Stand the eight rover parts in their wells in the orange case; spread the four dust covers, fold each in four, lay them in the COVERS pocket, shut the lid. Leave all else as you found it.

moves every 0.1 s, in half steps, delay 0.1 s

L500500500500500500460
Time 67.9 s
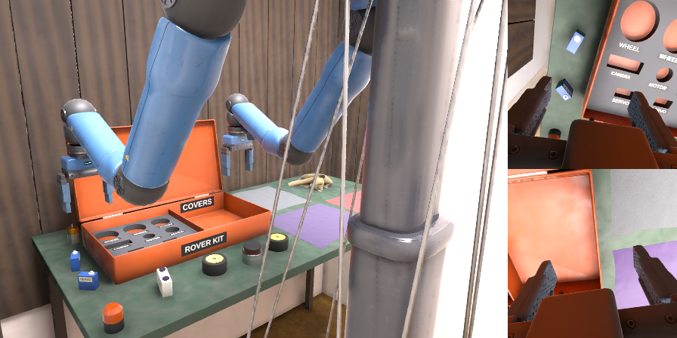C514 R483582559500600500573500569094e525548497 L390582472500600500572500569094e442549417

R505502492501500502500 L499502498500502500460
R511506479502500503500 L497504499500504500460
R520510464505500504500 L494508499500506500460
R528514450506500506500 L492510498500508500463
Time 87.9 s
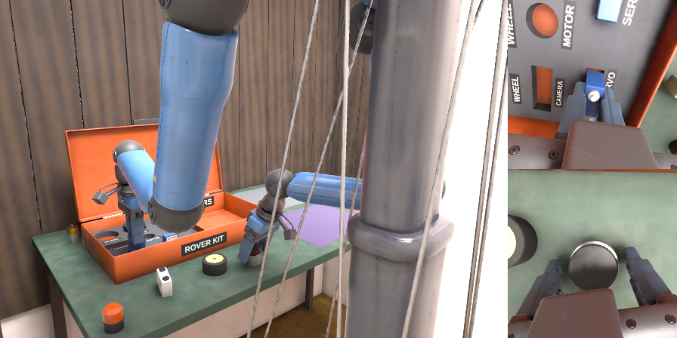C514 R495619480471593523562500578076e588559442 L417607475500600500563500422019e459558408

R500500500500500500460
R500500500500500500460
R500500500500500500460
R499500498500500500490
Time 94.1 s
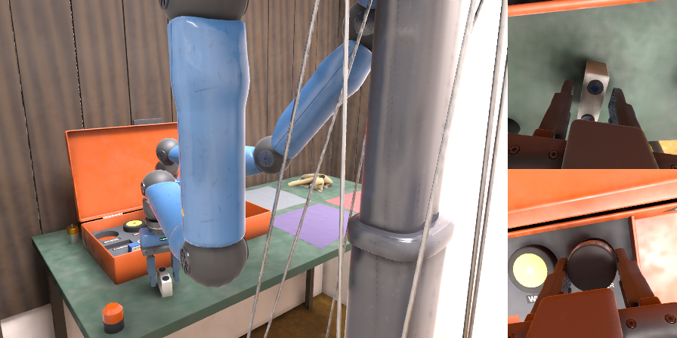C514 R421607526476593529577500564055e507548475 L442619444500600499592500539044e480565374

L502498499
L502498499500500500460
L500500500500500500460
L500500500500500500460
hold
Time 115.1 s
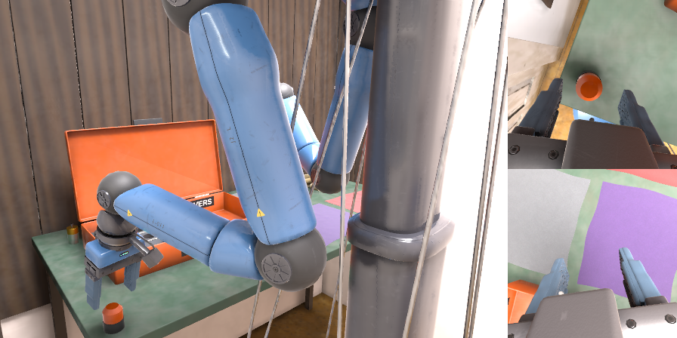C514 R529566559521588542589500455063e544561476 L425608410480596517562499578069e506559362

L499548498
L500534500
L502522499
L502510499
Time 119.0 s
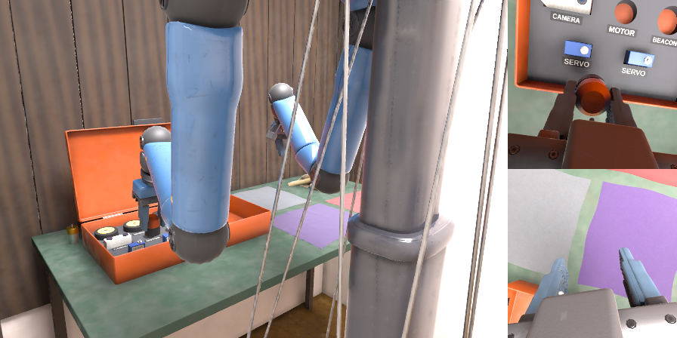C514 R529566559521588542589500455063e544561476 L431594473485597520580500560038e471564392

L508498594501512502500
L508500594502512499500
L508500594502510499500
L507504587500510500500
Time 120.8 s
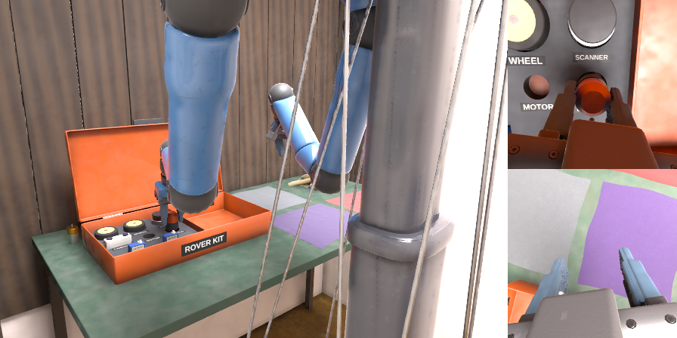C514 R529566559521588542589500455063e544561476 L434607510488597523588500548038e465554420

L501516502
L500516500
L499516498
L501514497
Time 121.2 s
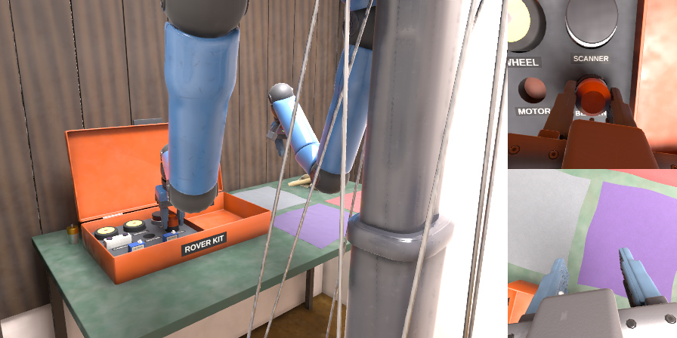C514 R529566559521588542589500455063e544561476 L434610510488597523588500548038e465554421

hold
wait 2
L500500500
L500500500500500500510
L500500500501500502509
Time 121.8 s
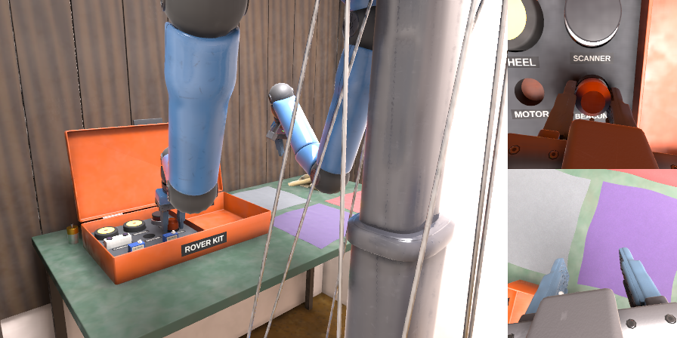C514 R529566559521588542589500455063e544561476 L434612510488597522588500548038e465554420

hold
L500498500500500500500
hold
hold
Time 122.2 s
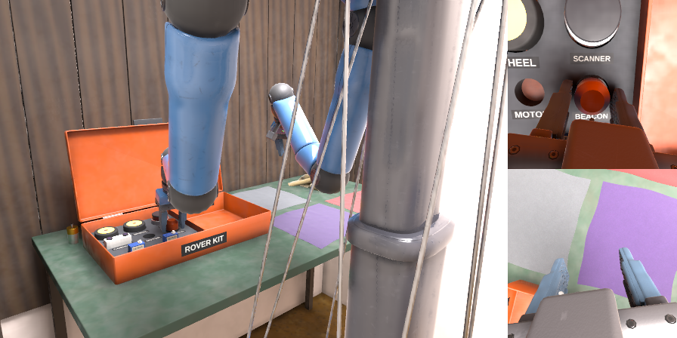C514 R529566559521588542589500455063e544561476 L434612510488597523588500548047e465554420

hold
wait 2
R511506495497494499467 L502486499
R524512490496488498500 L502470499
R536520482493482497500 L502454496
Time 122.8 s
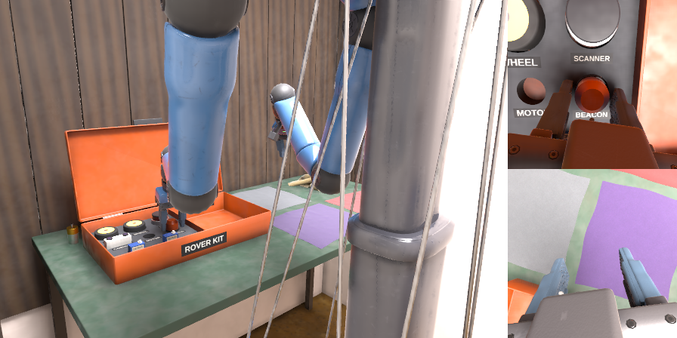C514 R531567558520589542591499458062e545562476 L434610510488597523588500548047e465554420

R546526479492476495500 L500442493500502500500
R555532475491472494500 L480442479504506502500
R559536471490470495500 L456450466509512504500
R559536471490470495500 L441468457511516503500
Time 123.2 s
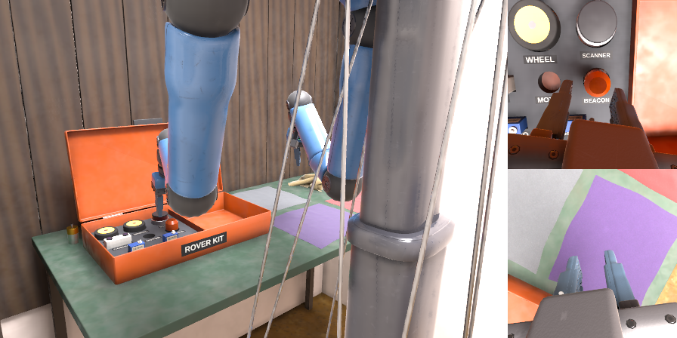C514 R542573554516591540597494477030e551564468 L431598507487596526589500545047e465555418

R559536471489470493500 L431480453514518503500
R560536472490468492500 L428486452515518505500
R560536472491468494500 L430486451515518505500
R561536469490470495500 L432486450514518503500
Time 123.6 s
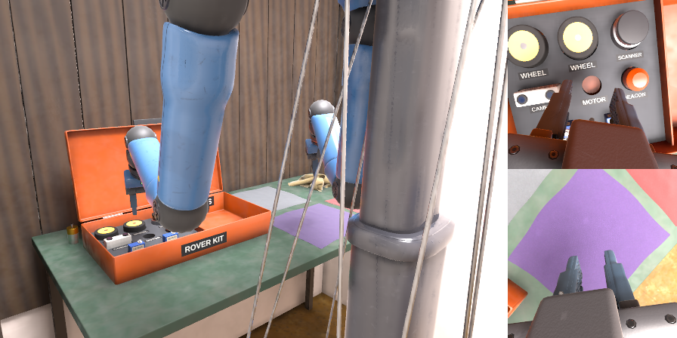C514 R555581547511593535599488502030e555565458 L416594497489592537595498532047e461559408

R562534467489470493500 L430486451512518504500
R559532466489468493500 L433486452513516506500
R558530464489468493500 L435486455515516505500
R557526463489470493500 L442488458512516504500
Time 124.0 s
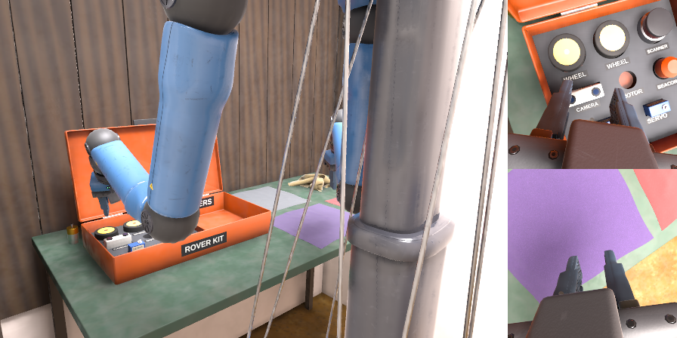C514 R568589540506595530595485527030e556565450 L401590486492587548598499519047e458560401

R553524460488470491500 L449490463509514504500
R550522460485470491500 L458492470508510502500
R549520458485472491500 L466492476507508503500
R548518456485472491500 L475494482504506502500
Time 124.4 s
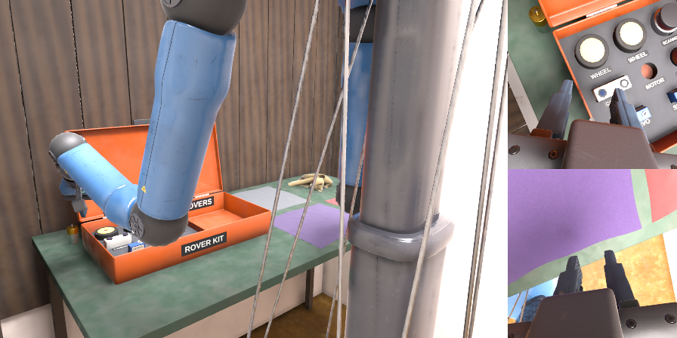C514 R580594531506598521585484549030e554565447 L390588478495583556600500509047e454560397

R547514455483472492500 L483496487503504501500
R546512453483472492500 L491498494
R545512451485472491500
R545512451485472491500
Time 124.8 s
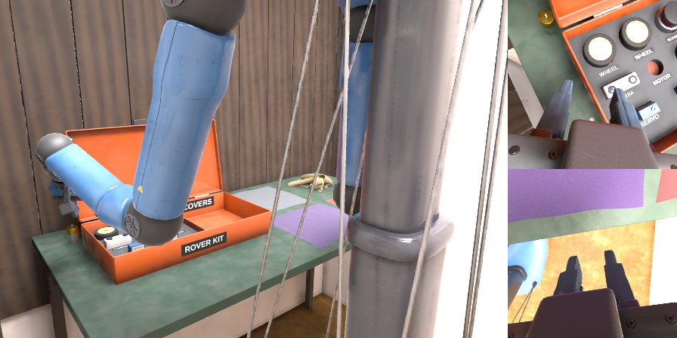C514 R590598520508599511571486569030e553565446 L387588476496582557600500506047e452560397

R543510452483472492500
R541508456486474492500
R537508461487478494500
R529508468490482495500
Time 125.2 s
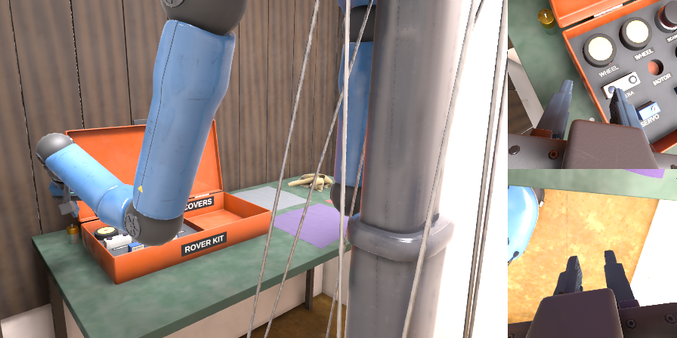C514 R600600510512599502555491583030e551565445 L387588476496582557600500506047e452560397

R525506475492484495500
R519502481492488495500
R513502487495492496500
hold
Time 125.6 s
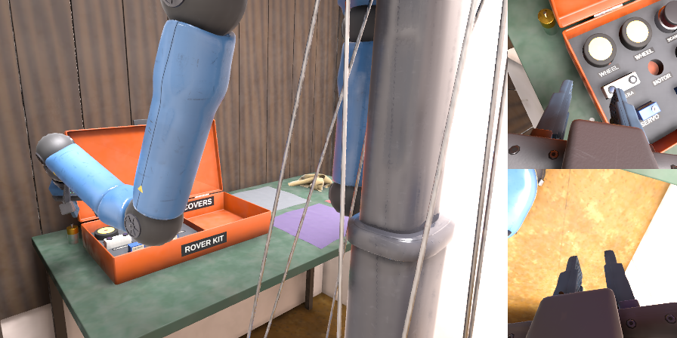C514 R605601505515599498545495589030e550565444 L387588476496582557600500506047e452560397

hold
hold
L498498497
L498498489 B501500497
L498500482500498500500 B503500494
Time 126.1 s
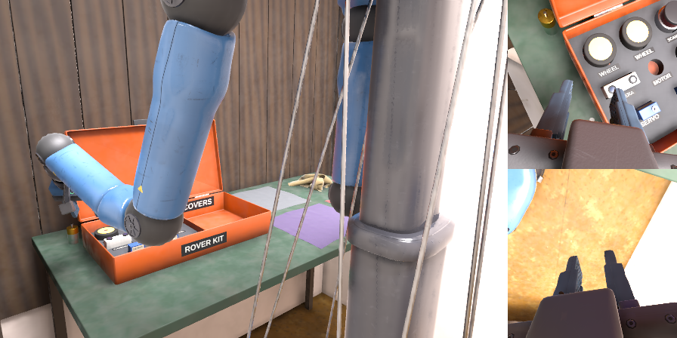C514 R605601505516599498544495589030e550565444 L387587476496582557600500506047e452560397

L498500478500496500500 B505500492
R500500500 L497500472500496500500 B506500489
L496500463500494500500 B507500486
L496500455500492500500 B508500484
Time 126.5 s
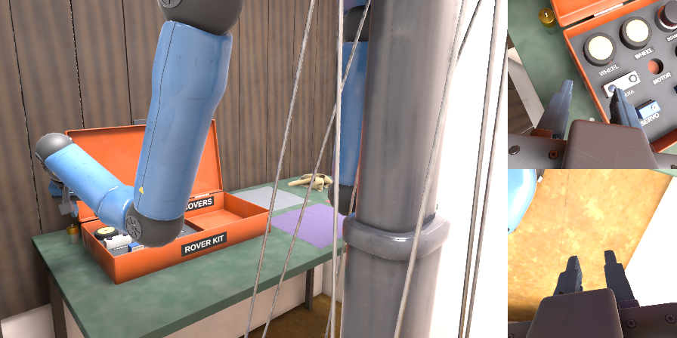C514 R606601504516599497547495588030e550565445 L387587475496582557600500506047e452561397

L495500449500492500500 B510500482
L494500445500494500500 B511500481
L493500443500492500500 B511500480
L495502442500490500500 B511499478
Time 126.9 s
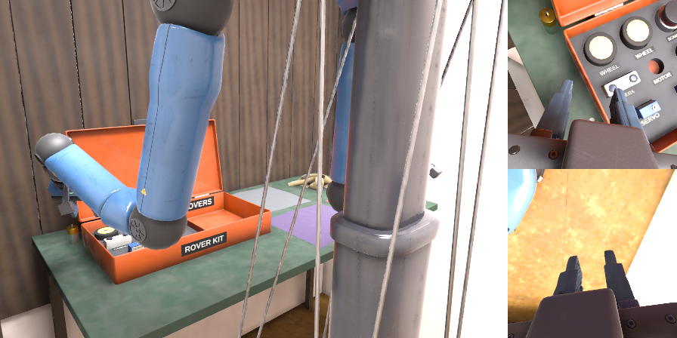C514 R609601503516599496551495586030e549565447 L387587475496582557600500506047e453562399

L496500439500492500500 B511499477
L496498439500492500500 B511500478
L496500439500492500500 B512500478
L494500440500492500500 B512500479
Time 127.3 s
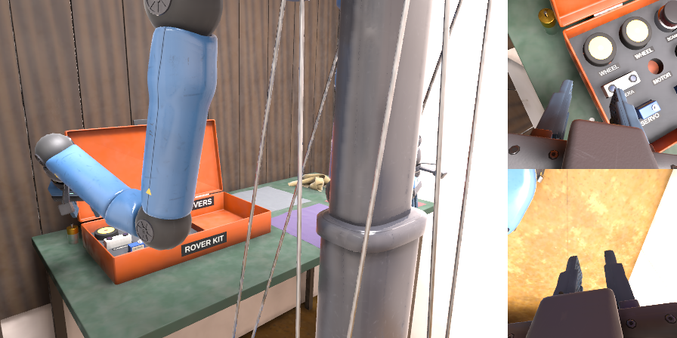C514 R613601501515599495557495582030e549565449 L387587475496582558600500506047e455564402

L494502445498492501500 B511500480
L496502448498492501500 B510500481
L497498453500492500500 B509500482
L498498459500494500500 B507500485
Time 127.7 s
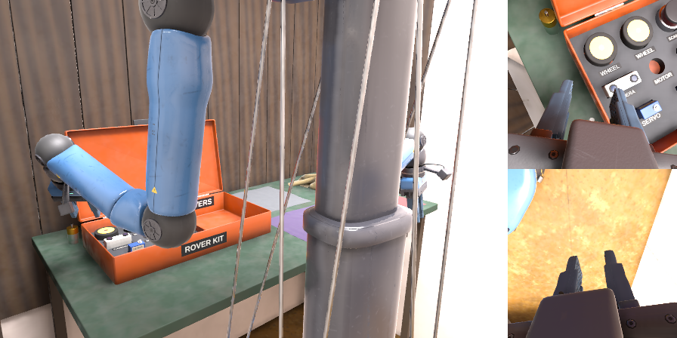C514 R615601499515599494562495578030e549565452 L387588475496582557600501506047e457565406

L497500464500496500500 B506499488
L497500472499496498500 B506500490
L497500480 B504500492
L497500488500498500500 B502500495
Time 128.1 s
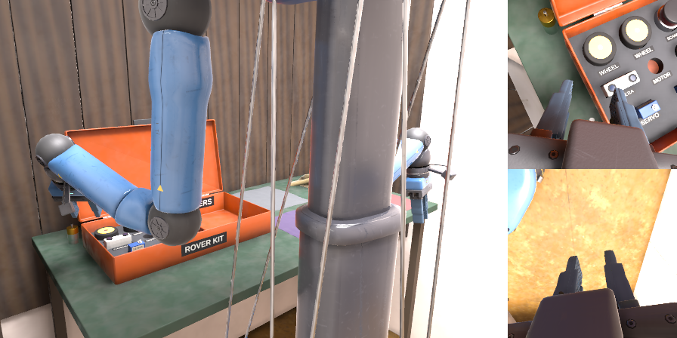C514 R618601498515599494565495576030e549565453 L387587475496582557600500506047e458565409

hold
hold
hold
hold
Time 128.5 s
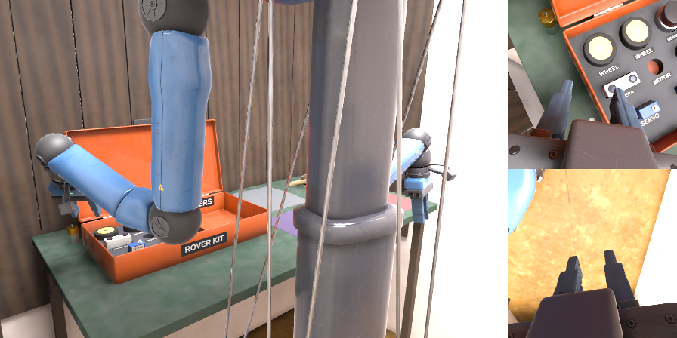C514 R618601498515599494566495575030e549565453 L387587475496582558600500506047e458565410

hold
L490508506500502500497
L477516512502504499500
L464522515503506501500
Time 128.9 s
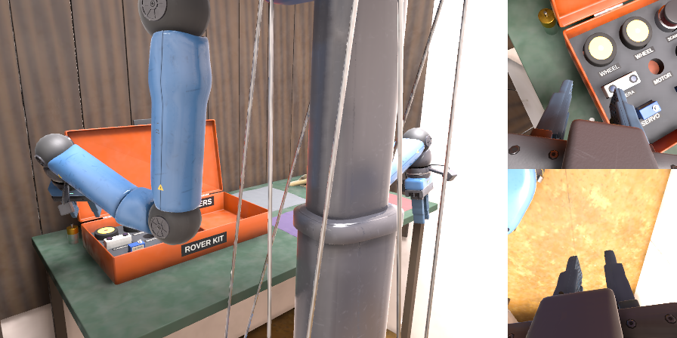C514 R618601498515599494566495575030e549565453 L386588476497582557600500505047e457565410

L457528517503508501500
L454532521504508500500
L454532521504508500500
L454532521503510501500
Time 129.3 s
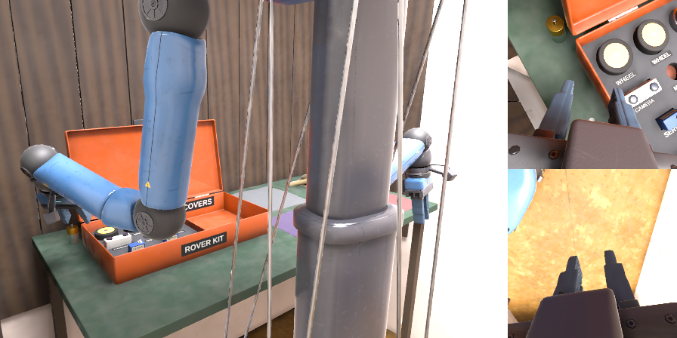C514 R618601497515599494566495575030e549565453 L378594480501580560600500499044e449564414

L454530521503510501500
L455530523503508501500
L456532525503508501500
L461532529503512501500
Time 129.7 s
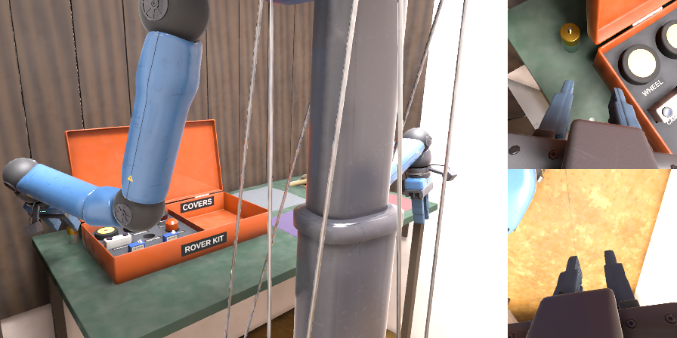C514 R618601498515599494566495575030e549565453 L367602485505579561600500492044e438562418

L467532534503516501500
L472530538500518500500
L476528541500518500500
L483524537500516500500
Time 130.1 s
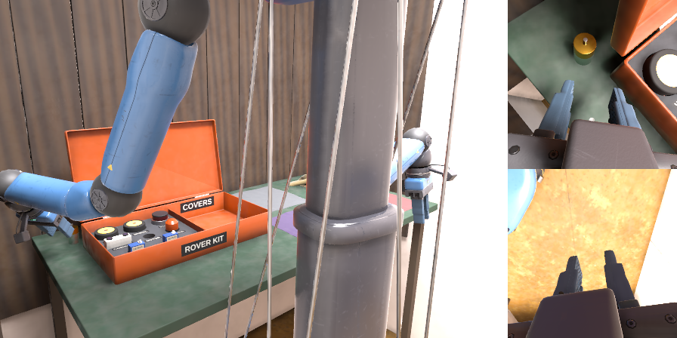C514 R618601497515599494566495575030e549565453 L360609493513578562598499480044e425556424

L486522530498514501500
L489516523499510503500
L493508516500506500500
L497504507
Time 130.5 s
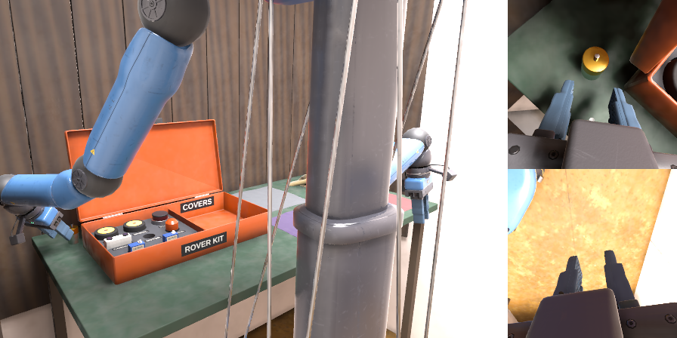C514 R618601498515599494566495575030e549565453 L356614500519578560595500469044e415549431

hold
hold
hold
L504502510503502501500
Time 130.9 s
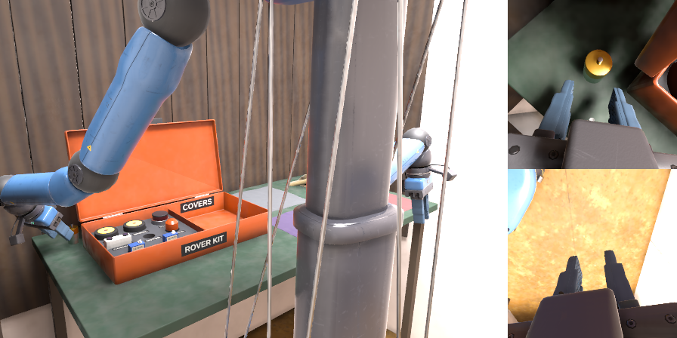C514 R618601498515599494566495575030e549565453 L356615501520578560595499468044e413547432

L508506521
L510506527504500500500
L510506527506502499500
L509506523
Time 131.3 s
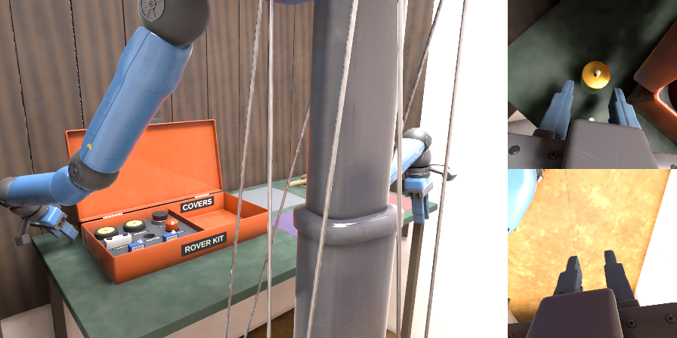C514 R618601498515599494566495575030e549565453 L358616505521576562595500467044e413546434

L506504517503500501500
hold
L501500502
hold
hold
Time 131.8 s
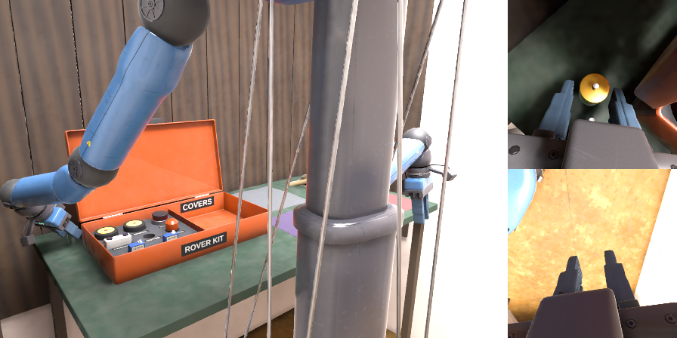C514 R618601498515599494566495575030e549565453 L359617508521575563594501467044e412545435

L500500500500500500460
L500500500500500500460
L500498500500500500460
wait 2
L500500500500500500468
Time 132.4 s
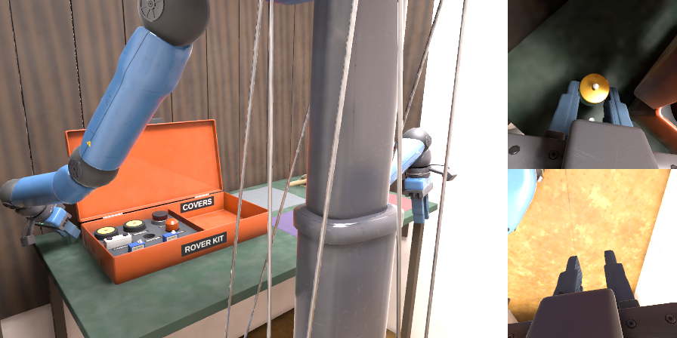C514 R618601498515599494566495575030e549565453 L359617508521575563594501467032e412545435

hold
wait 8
L496494486500498500500
L492488472500496500500
L494478459502490499500
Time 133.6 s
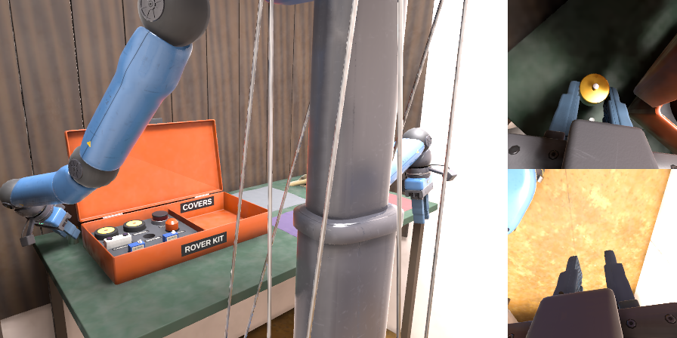C514 R618601498515599494566495575030e549565453 L358616507521575563595501467031e413546435

L499468449502484499500
L511462446500480500500
L521456447500476500500
L529454452502474499500
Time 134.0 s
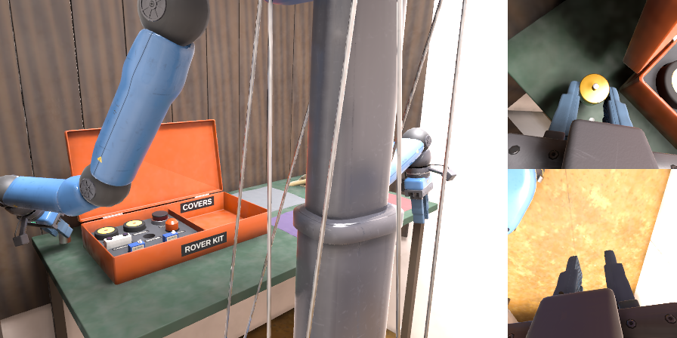C514 R618601498515599494566495575030e549565453 L358610497514575565598501479031e422554426

L531456455502474499500
L536458464500474500500
L544458468500474500500
L551460476502474499500
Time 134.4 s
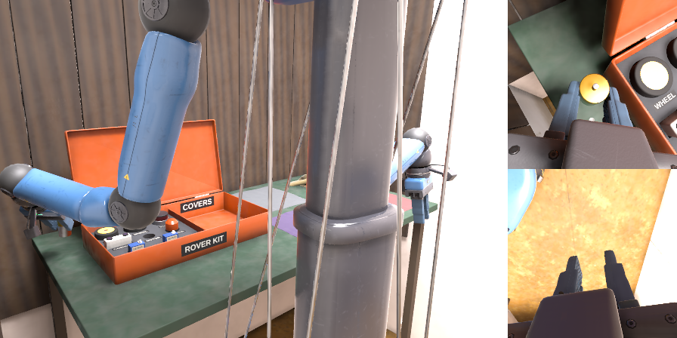C514 R618601498515599494566495575030e549565453 L365600487500575566600501499031e439562417

L554462481502474499500
L558468490500474500500
L564474501500476500500
L564484512502478499500
